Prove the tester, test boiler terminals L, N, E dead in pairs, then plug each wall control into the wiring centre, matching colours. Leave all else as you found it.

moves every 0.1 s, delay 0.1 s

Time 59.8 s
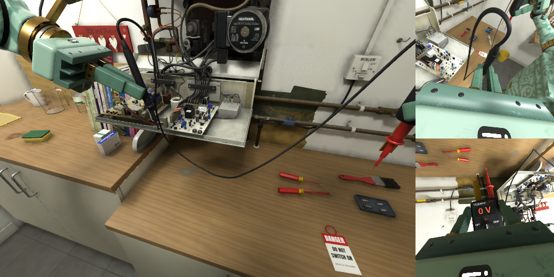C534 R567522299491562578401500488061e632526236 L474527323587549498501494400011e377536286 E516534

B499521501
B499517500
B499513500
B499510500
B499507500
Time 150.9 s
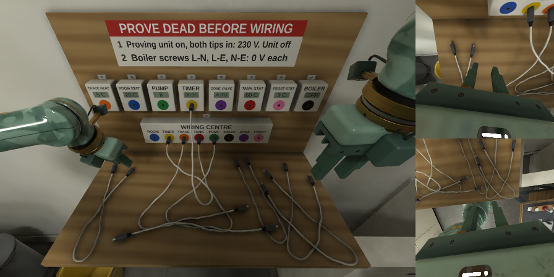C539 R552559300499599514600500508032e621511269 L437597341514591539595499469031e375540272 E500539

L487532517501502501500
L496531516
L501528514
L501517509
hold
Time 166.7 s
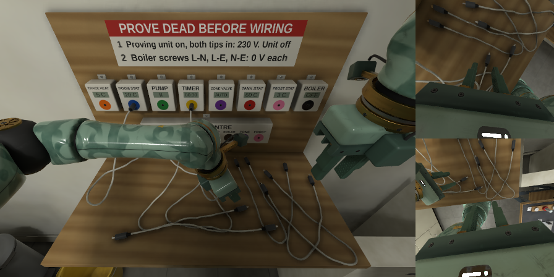C539 R552559300499599514600500508032e620511269 L519604318541590512529500404032e423548305 E500539

L504535499
L500521501
L500506500
hold
hold
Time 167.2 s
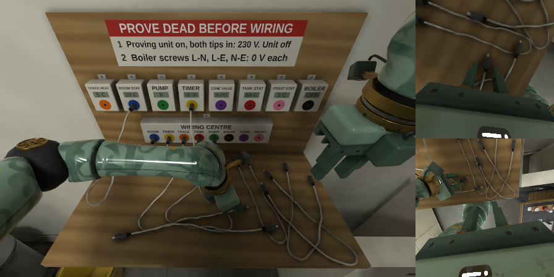C539 R552559300499599514600500508032e621511269 L521615318542590511526500403032e426557304 E500539

hold
hold
L500500500
hold
hold
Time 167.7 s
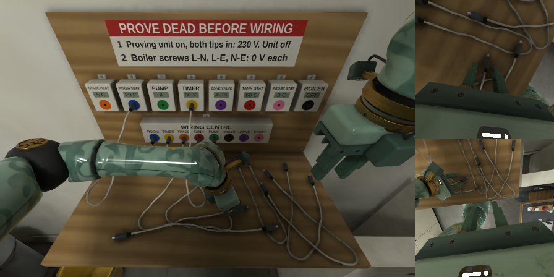C539 R552559300499599514600500508032e621511269 L521615318542590511526500404032e426557304 E500539

hold
hold
hold
hold
L491499492500515500503
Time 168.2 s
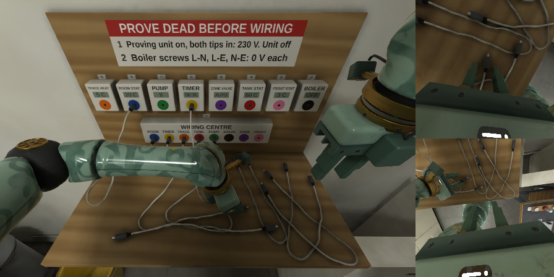C539 R552559300499599514600500508032e621511269 L521615318542590511526500404032e426557304 E500539

L484499484500528500500
L487499488500521499500
hold
L500500499500501500500
hold
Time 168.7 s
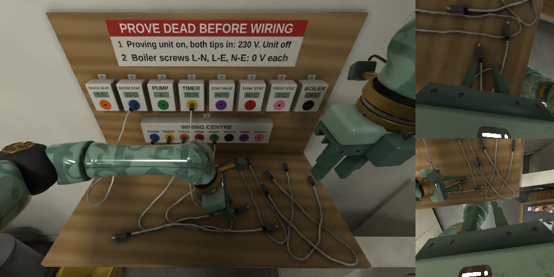C539 R552559300499599514600500508032e621511269 L517615314544590499499500400035e421558302 E500539

hold
hold
L499500502500494508500
L499501503499487515497
L500500503498484518500
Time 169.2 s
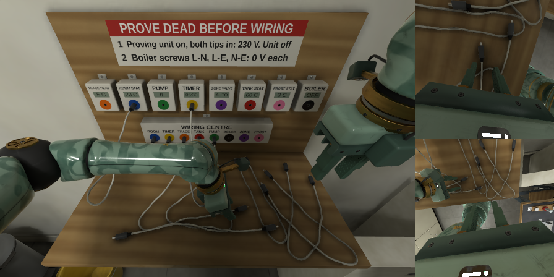C539 R552559300499599514600500508032e621511269 L516615314537593502506500400035e423557303 E500539

L499500502497486517500
L498500501498491511500
hold
hold
L500499500
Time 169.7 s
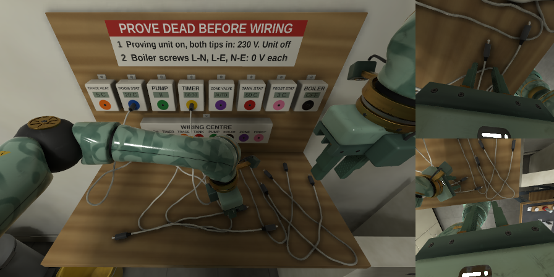C539 R552559300499599514600500508032e621511269 L516616315518598504523500403032e435548306 E500539

hold
hold
hold
hold
hold
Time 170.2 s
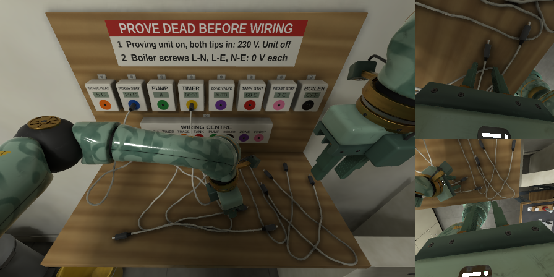C539 R552559300499599514600500508032e621511269 L516616316518598504523500403032e435548306 E500539

hold
L502505500500500501503
L504511500
L505513500500500500500
L504512500
L502507501
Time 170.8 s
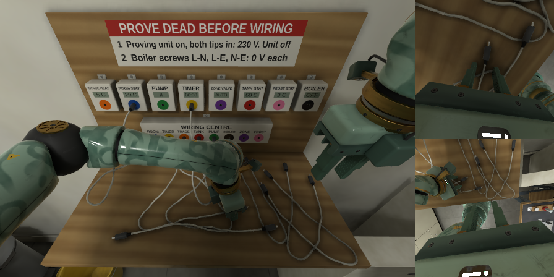C539 R552559300499599514600500508032e621511269 L517619316517598504523500403035e437550306 E500539

L501503500
L501503500500500500465
hold
hold
hold
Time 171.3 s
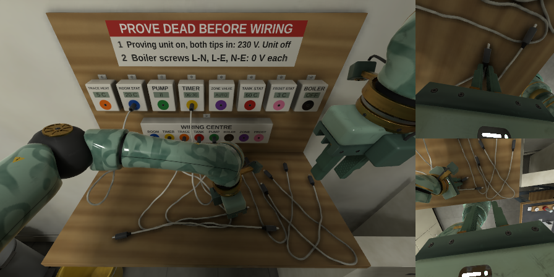C539 R552559300499599514600500508032e621511270 L518621316517598503523499403006e438551306 E500539

hold
hold
L500501501500500500528
L500498500500500500527
L498494499
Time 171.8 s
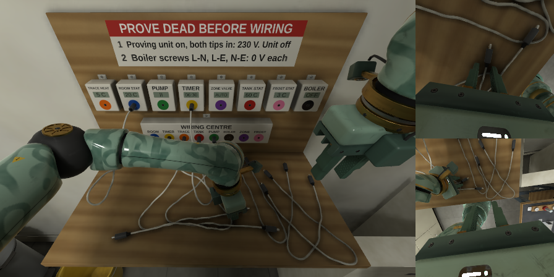C539 R552559300499599514600500508032e621511269 L518621316517598503523499403034e438551306 E500539

L496490499
L494488499501500500500
L494489500
hold
hold
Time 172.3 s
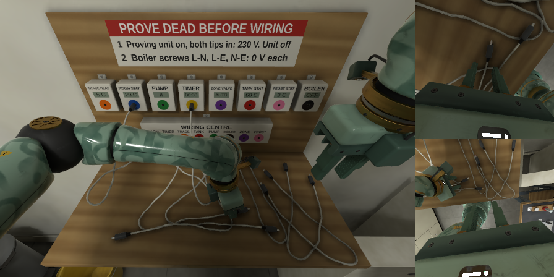C539 R552559300499599514600500508032e621511269 L516616316517598504523499403033e436548306 E500539

hold
L510499501504498488500
L518498501506497478500
L512497500504498484500
L504498500502499494500
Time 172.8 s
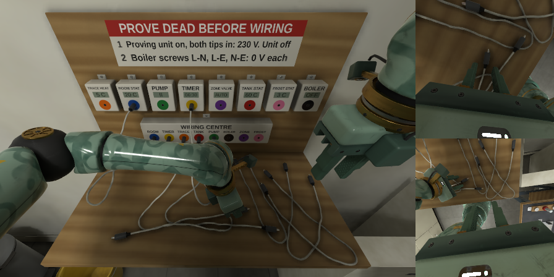C539 R552559300499599514600500508032e621511269 L520615316535593509525499403033e430552305 E500539

hold
hold
L502506500500500500494
L504511500
L506513500
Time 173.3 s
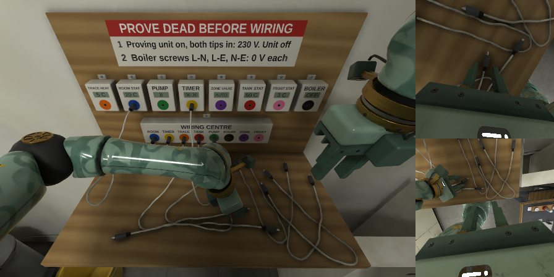C539 R552559300499599514600500508032e621511269 L522617316537592510525500403027e429555305 E500539

L506512500
L503507500
hold
hold
L500500499500500500473
hold
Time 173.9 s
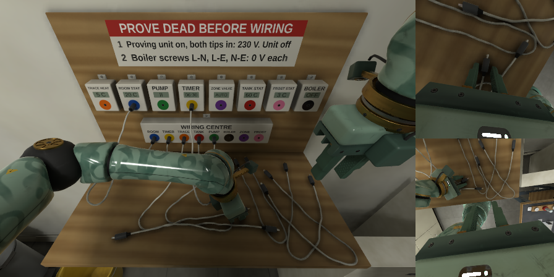C539 R552559300499599514600500508032e621511269 L523621316537592510525500403027e432558304 E500539

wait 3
L500500500
hold
hold
L500487500
L498474502500497500500
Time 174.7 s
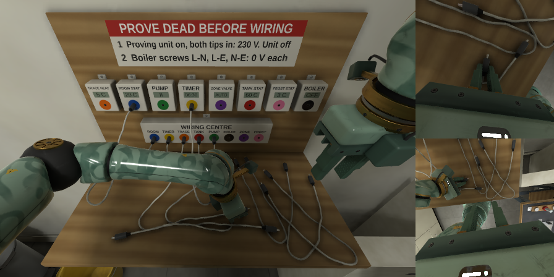C539 R552559300499599514600500508032e621511269 L523620316537592510525500403013e432558304 E500539

L489465508500489499500
L480461514500480499500
L472460517500475499500
L466461518501473499500
L460466515501477499500
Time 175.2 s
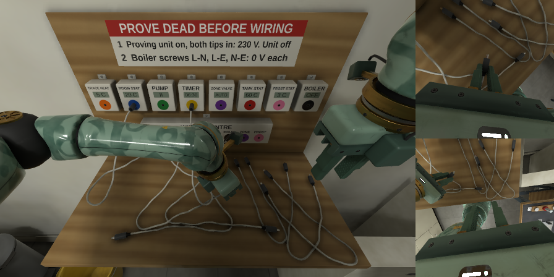C539 R552559300499599514600500508032e621511269 L514601322534591522554500416013e424545305 E500539

L455470512501481499500
L450475510500484500500
L448478509500487500500
L447479508500488500500
L446479507500488500500
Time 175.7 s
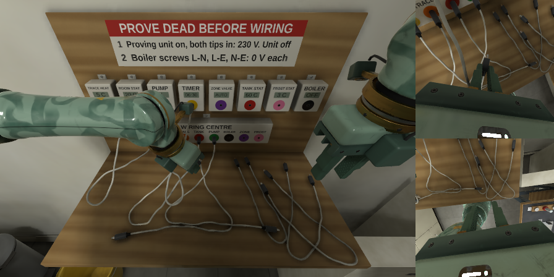C539 R552559300499599514600500508032e621511269 L488586328528590533578499437013e404532298 E500539

L447479507500489501500
L447480507501489501500
L447480507501488500500
L446479508500488500500
L446479507500488500500
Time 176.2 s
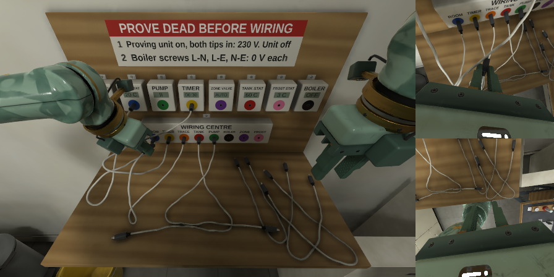C539 R552559300499599514600500508032e621511269 L460575332520590540590499456013e384528282 E500539

L446479507501488501500
L446479508501488501500
L448481511500487500500
L456489520500485500500
L465497529501483501500
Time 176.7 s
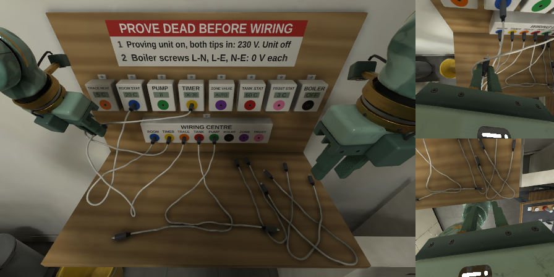C539 R552559300499599514600500508032e621511269 L432564338511589544598499479013e373528267 E500539

L475503533501485501500
L482504535501488501500
L488503533501493501500e513496518
L493501529
L495500518
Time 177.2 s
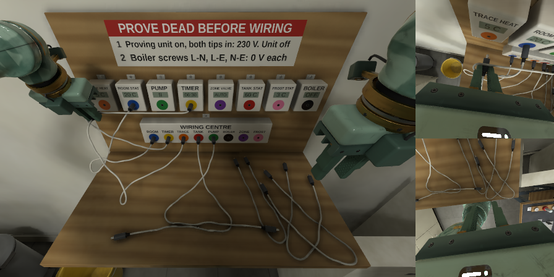C539 R552559300499599514600500508032e620511269 L423565355503589546600499497013e376527273 E500539

hold
hold
hold
L495500501
hold
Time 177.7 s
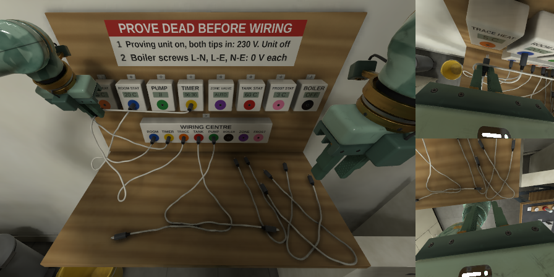C539 R552559300499599514600500508032e620511269 L423565358502589546600499497013e378527275 E500539

hold
hold
hold
hold
hold
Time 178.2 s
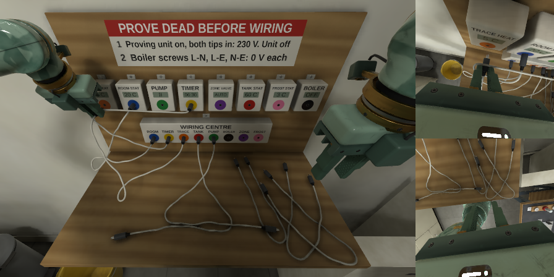C539 R552559300499599514600500508032e620511269 L423565358502589546600499497013e378527275 E500539

L495500504
L496500508500498501500
L496501511
L496501511
L496500512
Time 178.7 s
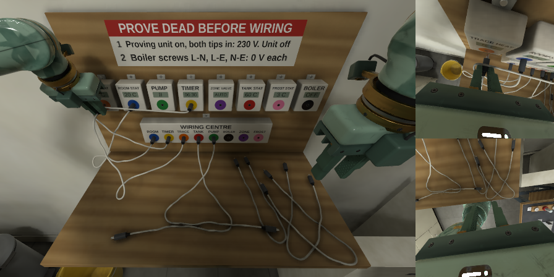C539 R552559300499599514600500508032e620511269 L423565362502589546600499498013e380526277 E500539

L495501512
L494501516
L494501520
L494501520
L494503519
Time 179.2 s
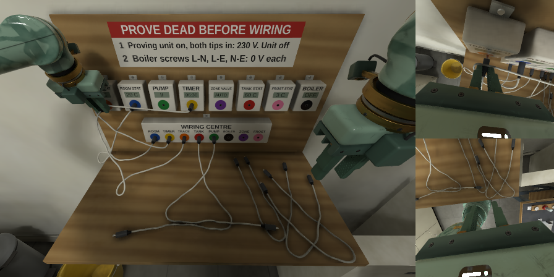C538 R552558300499599515600500508032e620511271 L424564366502590543600499497013e383526283 E500539

hold
hold
hold
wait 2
L496503514503499500500
L497502508502499500500
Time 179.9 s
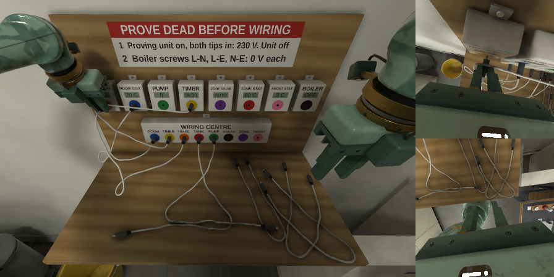C538 R552558300499599515600500508032e620511271 L423564366502590543600499498013e384526284 E500539

L499501503501500500500
L500500497
L499500492
L498500489500500501500
L498499492
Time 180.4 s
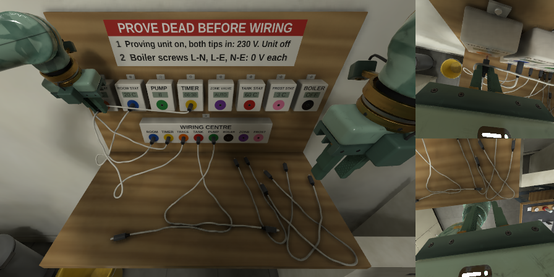C539 R552559299499599514600500508032e620511269 L424564362502590543600498498013e382526279 E500539

L498500497
hold
hold
hold
hold
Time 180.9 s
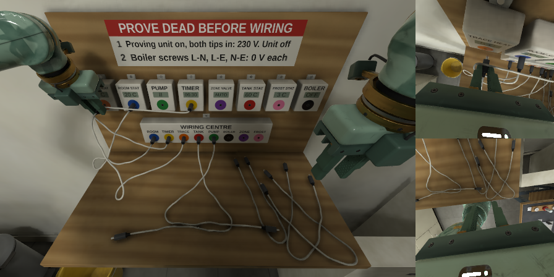C539 R552558300499599514600500508032e620511269 L424564360502591542600499497013e381526278 E500539

L497502503504499501500
L495503506507498501500
L494502507507498501500
L494502508506499501500
L495501510504499501500
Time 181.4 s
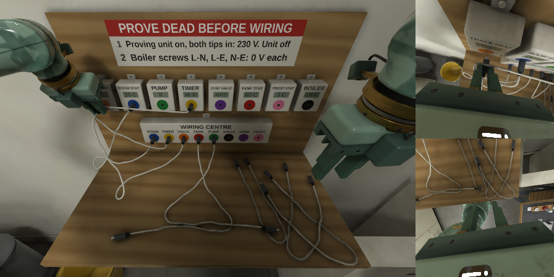C539 R552559300499599514600500508032e620511269 L423564362502587549600499499013e380527277 E500539

L495501512
L495501515
L494501519
L494501519
hold
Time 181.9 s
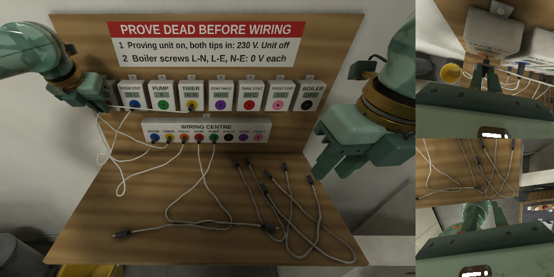C539 R552558300499599515600500508032e620511271 L424564366502587549600499498013e382528282 E500539

hold
hold
L494502519
hold
hold
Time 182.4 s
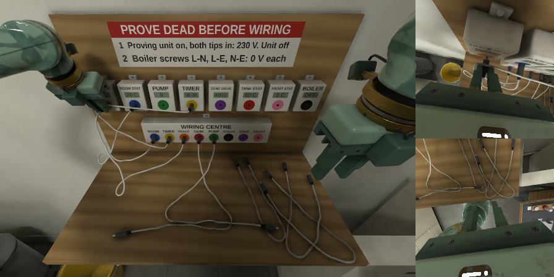C538 R552558300499599515600500508032e620511271 L424564366502588548600499498013e382528282 E500539

hold
hold
hold
L497502509502499500500
L499501501500500500500
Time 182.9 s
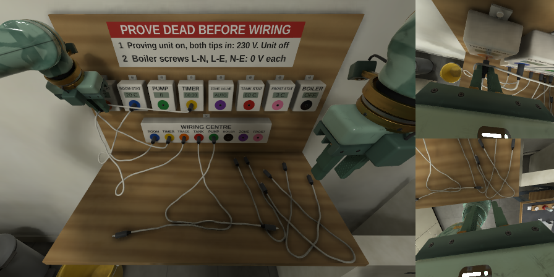C539 R552558300499599515600500508032e620511271 L423564366502588548600499498013e382527282 E500539

L500501499
hold
hold
L498500501500500500500
hold
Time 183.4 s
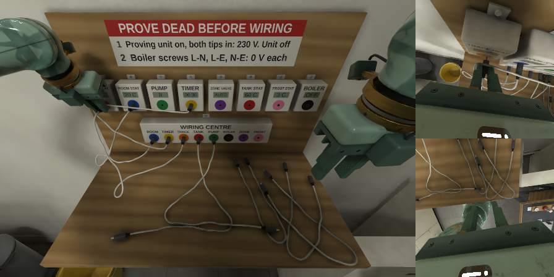C539 R552558300499599514600500508032e620511269 L424564364502588548600498498013e381527279 E500539

hold
hold
L500499492
L503499486
L505499483500500501500e496494493
L507498482
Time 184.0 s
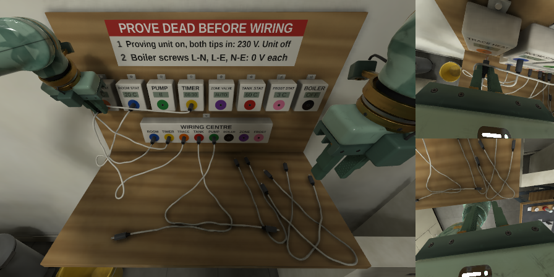C539 R552558300499599514600500508032e621511269 L425564361502588548600498498013e380527277 E500539

L509497480499502501500
L509497478497506501500
L509496476493514501500
L508494474490521501500
L507493474488525503500
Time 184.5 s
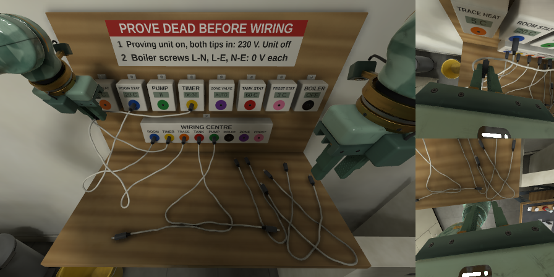C539 R552559300499599514600500508032e621511269 L429562350505590544599500488013e378525273 E500539

L507493474488526504500
L507493474488526505500
L505493474489525505500
L501494474489522506500
L496495475490519508500
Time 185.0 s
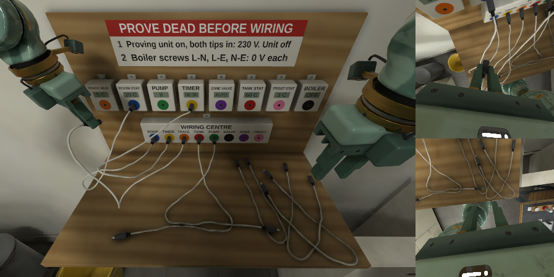C539 R552559300499599514600500508032e621511269 L432559336512597519584500446013e378522273 E500539

L492496477491516508500
L491497478491514508500
L490497479492513508500
L490497481493511508500
L494498488495507505500
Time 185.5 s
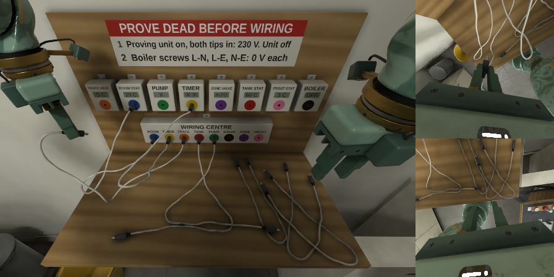C539 R552559300499599514600500508032e621511269 L428557324501600501565500424013e379518272 E500539

L498499496
hold
hold
hold
hold
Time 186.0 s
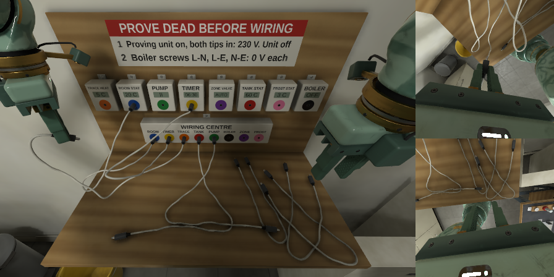C539 R552559300499599514600500508032e621511269 L426557321496600496560499420013e379517272 E500539

hold
hold
hold
hold
hold
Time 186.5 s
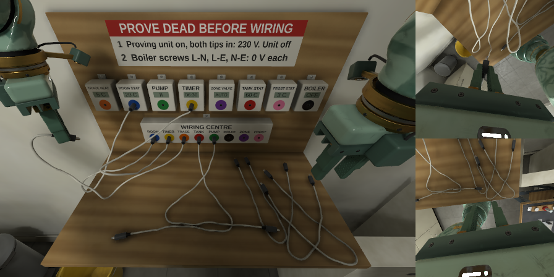C539 R552559300499599514600500508032e621511269 L426557321496600496560499420013e379517272 E500539

hold
hold
hold
hold
hold
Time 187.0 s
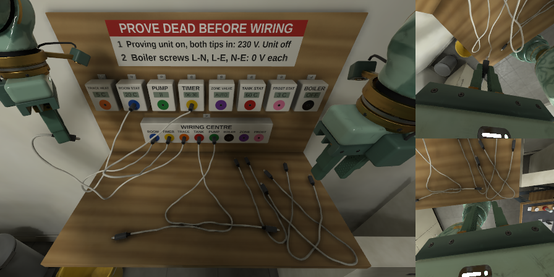C539 R552559300499599514600500508032e621511269 L426557321496600496560499420013e379517272 E500539

hold
hold
L499504514506486494500
L498508529513472488500
L495510536516466487500
L494509537518467488500
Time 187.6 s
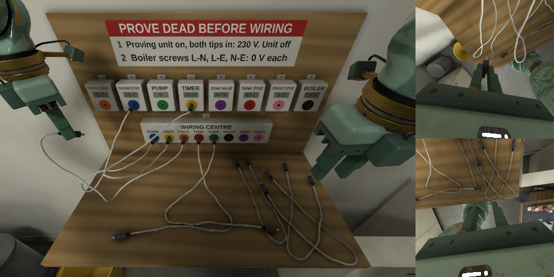C539 R552559300499599514600500508032e621511269 L426558327505600505575500433013e377520271 E500539

L494508538520467491500
L494508538520468493500
L495507537517474496500
L496506535513481498500
L498504533509486499500
